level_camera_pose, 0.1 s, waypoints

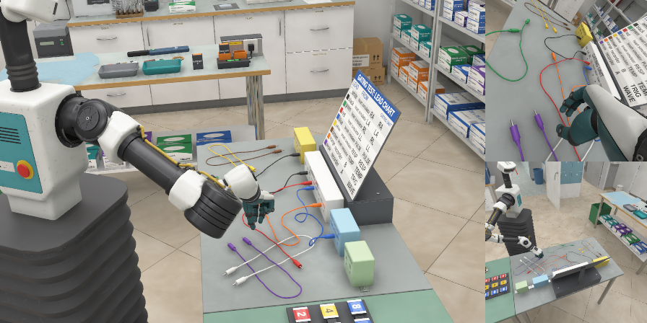R -15 892 1407, 1 100 0, 40 0 92, 21, tips 15 29 124, 24 65 125, 6 65 125, -10 40 67, -21 39 60. Base. Camera 969, -3 44 90, 100 6 0
R496723602501600500540500592021t500500500i500500500m500500500r500500500l500500500 B500500500

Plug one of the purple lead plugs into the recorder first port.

R496723602501600500540500592022r500501499l500500499
